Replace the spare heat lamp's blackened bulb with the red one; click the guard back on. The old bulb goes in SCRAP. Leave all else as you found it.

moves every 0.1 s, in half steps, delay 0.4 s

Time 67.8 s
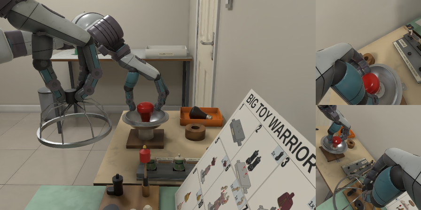C520 R459535373500600500590500544014t521540653i530574655m506573655e420491247 L492570450499600498402499482060t522482654i530402655m506402654e402524545

L502500500506418503500e585456441
L500502500504436504500e556444454
L500498502504444502500e542430456
L498496502504444502500e534434460
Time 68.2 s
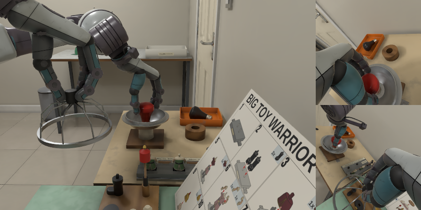C520 R459535373500600500590500544014t521540653i530574655m506573655e420491247 L492569450501600497439498421060t522482654i530402655m506402654e423516535

L500496502502446504500e530442461
L500500502502452504500e525458467
L500500500502472502500
L500500500
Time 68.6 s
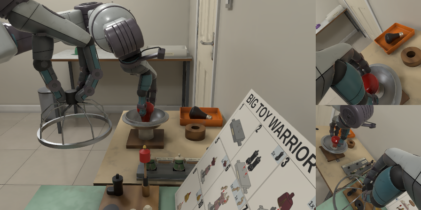C520 R459535373500600500590500544014t521540653i530574655m506573655e420492247 L493570451501600499482499402060t522482654i530402655m506402654e436506525

hold
hold
Lt500497500i500503500m500502500
Lt500495500i500506500m500505500
